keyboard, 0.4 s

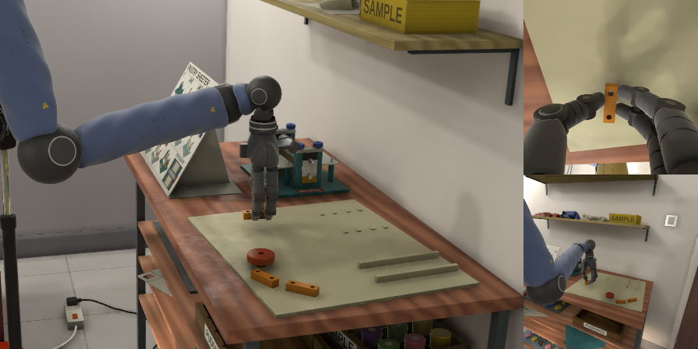R 20 650 1798, 1 100 0, 20 0 -98, 13, tips 0 -19 176, 15 17 178, -15 17 178. Base. Camera 1464, 1 30 95, 100 -4 0

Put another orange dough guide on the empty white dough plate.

> d59 r17 w66 q2 x13
